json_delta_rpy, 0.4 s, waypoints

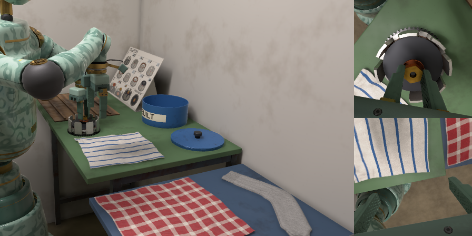R 407 -176 187, 0 0 -100, 43 -90 0, 110. L 322 106 67, 0 0 -100, 55 83 0, 26. Base. Camera 541 -1266 537, 11 94 -32, 99 -9 7

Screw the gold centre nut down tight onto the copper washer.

{"right": {"position": {"x": -0.9, "y": 0.7, "z": -0.5}, "rotation": {"roll": 0.5, "pitch": -0.3, "yaw": -0.2}}, "left": {"position": {"x": -0.3, "y": 0.0, "z": 0.7}, "rotation": {"roll": 0.0, "pitch": 0.1, "yaw": -48.9}, "grip": 0.01}, "base": {"forward": 0.0, "left": -0.1, "turn_left": 0.0}}
